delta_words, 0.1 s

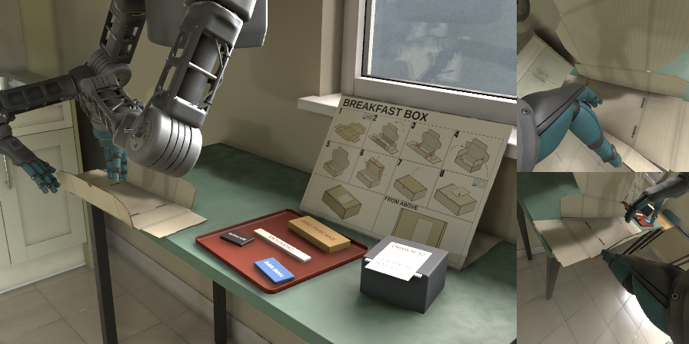R -627 510 1343, -11 99 5, 92 12 -36, 30, tips 56 104 74, 27 144 97, 4 153 102, -18 145 97. L -338 439 1214, 3 96 -27, 13 -27 -95, 96, tips 15 12 123, 21 -104 125, 4 -106 125, -13 -107 122. Base. Camera 1330, 0 33 94, 100 0 0

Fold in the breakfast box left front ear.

R right 0 open 1i500500500m501500500r500499501 L left 9 down 2 cw 9t500500500i500498500m500500500r500500500 B500500500
